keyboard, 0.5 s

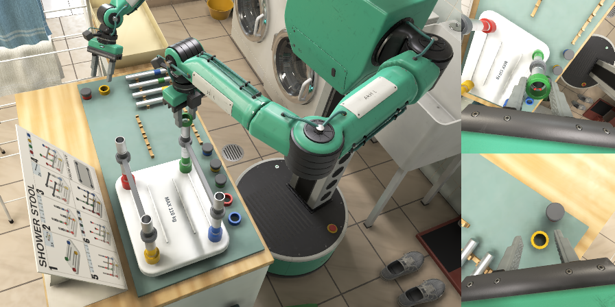R -378 980 1103, -19 86 -47, -93 0 37, 52. L -55 798 749, 0 100 0, 72 0 69, 37. Base. Camera 1906, 7 78 62, 100 -8 0

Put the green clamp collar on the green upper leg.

R> f8 L> f9 q12 x37
